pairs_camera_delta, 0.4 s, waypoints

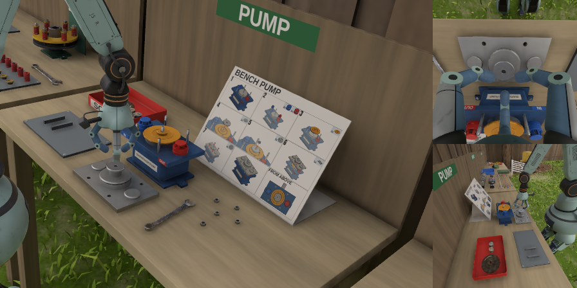R -263 27 1281, -11 87 48, -23 -49 84, 37, tips 0 -27 132, 23 13 132, -23 13 132. Base. Camera 758, 12 -87 -48

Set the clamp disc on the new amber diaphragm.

position x=-4 y=+40 z=+20 grip=+14 thumb thumb_x=+0 thumb_y=-7 thumb_z=+2 index index_x=+7 index_y=+3 index_z=+2 middle middle_x=-6 middle_y=+4 middle_z=+2
